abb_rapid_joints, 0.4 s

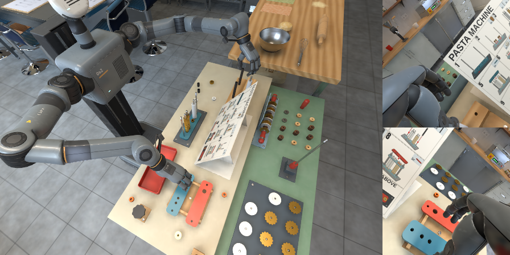R joints 80 84 -93 114 57 -46 65, 624 -280 133, 0 -1 -100, 100 0 0, 70, tips 17 3 124, 28 90 125, 6 90 124, -16 90 121. L joints 61 68 -41 82 82 -69 3, 700 334 247, -1 -1 -100, -93 37 1, 40, tips 17 -18 123, 26 -75 125, 6 -75 124, -15 -76 121. Torso joints 611. Base. Camera 799 -430 857, -27 46 -85, 89 44 -5
T_ROB_R: MoveAbsJ [79.9,84.2,-93.2,114.0,57.5,-46.1,65.0], vmax, fine, tool0;
T_ROB_R: g_MoveTo 70.1;
T_ROB_R: Set_thumb [16.7,3.4,123.5];
T_ROB_R: Set_index [27.5,90.0,124.6];
T_ROB_R: Set_middle [5.6,90.0,124.3];
T_ROB_R: Set_ring [-16.5,90.5,120.9];
T_ROB_L: MoveAbsJ [61.1,67.5,-40.9,81.9,82.4,-68.7,2.9], vmax, fine, tool0;
T_ROB_L: g_MoveTo 40.2;
T_ROB_L: Set_thumb [16.9,-18.4,123.2];
T_ROB_L: Set_index [26.1,-75.1,124.6];
T_ROB_L: Set_middle [5.6,-75.2,124.2];
T_ROB_L: Set_ring [-15.2,-76.0,121.1];
Set_torso [611.2];
Set_base [0.0,0.0,0.0];

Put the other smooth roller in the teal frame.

T_ROB_R: MoveAbsJ [79.9,84.3,-93.2,114.1,57.5,-46.1,65.0], vmax, fine, tool0;
T_ROB_R: g_MoveTo 69.9;
T_ROB_R: Set_thumb [16.6,3.5,123.5];
T_ROB_R: Set_index [27.7,89.8,124.6];
T_ROB_R: Set_middle [5.6,90.3,124.3];
T_ROB_R: Set_ring [-16.9,90.5,120.9];
T_ROB_L: MoveAbsJ [61.6,60.1,-42.1,64.4,82.2,-64.3,-10.0], vmax, fine, tool0;
T_ROB_L: g_MoveTo 40.5;
T_ROB_L: Set_thumb [17.0,-18.2,123.2];
T_ROB_L: Set_index [25.8,-75.5,123.9];
T_ROB_L: Set_ring [-14.9,-76.1,121.1];
